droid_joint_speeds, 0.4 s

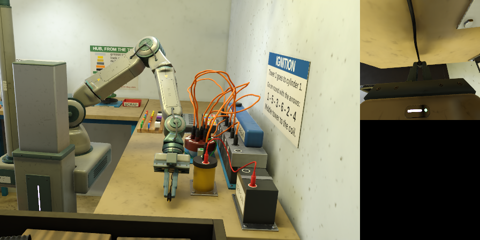R joints 67 50 -54 117 -23 13 -85, -243 -430 43, -71 -4 -70, 6 -100 -1, 11. Torso joints 500. Base. Camera -1145 -524 512, 96 8 -26, 9 -99 4

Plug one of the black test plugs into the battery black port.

[0.74, -0.54, 0.57, -0.53, 0.40, 0.91, -0.62, 1.00, 0.001, 0.000, 0.000, -0.002]
